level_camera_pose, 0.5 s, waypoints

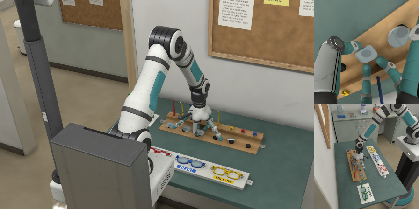R 141 1117 1467, 3 100 6, 45 -7 89, 41, tips 0 -28 146, 112 -37 130, 17 23 146, -17 24 146, -112 -37 129. Base. Camera 1146, -3 55 84, 100 5 0
R535779617503600506545493589041t500500500i500500500m500500500r500500500l500500500 B500500500

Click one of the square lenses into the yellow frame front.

R535779617500600500545500589040t500501500i501500500m499499500r500499500
